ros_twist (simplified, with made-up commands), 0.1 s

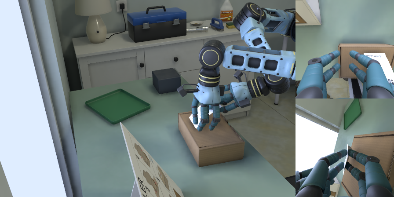R 558 30 149, 82 -40 -42, -54 -25 -81, 0, tips 19 -1 129, 19 13 129, -19 5 131, -19 -7 131. L 630 134 148, 9 -1 -100, -6 -100 0, 22, tips 19 19 131, 19 -19 131, -19 -19 131, -19 19 131. Base. Camera 968 875 661, -20 -87 -46, -97 25 -6

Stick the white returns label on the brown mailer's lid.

right_twist: {linear: {x: 0.014, y: -0.014, z: -0.037}, angular: {x: 0.11, y: -0.04, z: -0.10}}
right_gripper: {position: 0.000}
right_thumb: {thumb_x: 0.000, thumb_y: 0.000, thumb_z: 0.000}
right_index: {index_x: 0.000, index_y: 0.000, index_z: 0.000}
right_middle: {middle_x: 0.000, middle_y: 0.000, middle_z: 0.000}
right_ring: {ring_x: 0.000, ring_y: 0.000, ring_z: 0.000}
left_twist: {linear: {x: 0.000, y: 0.000, z: 0.000}, angular: {x: 0.00, y: 0.00, z: 0.00}}
left_gripper: {position: 0.022}
left_thumb: {thumb_x: 0.000, thumb_y: 0.000, thumb_z: 0.000}
left_index: {index_x: 0.000, index_y: 0.000, index_z: 0.000}
left_middle: {middle_x: 0.000, middle_y: 0.000, middle_z: 0.000}
left_ring: {ring_x: 0.000, ring_y: 0.000, ring_z: 0.000}
cmd_vel: {linear: {x: 0.000, y: 0.000}, angular: {z: 0.00}}
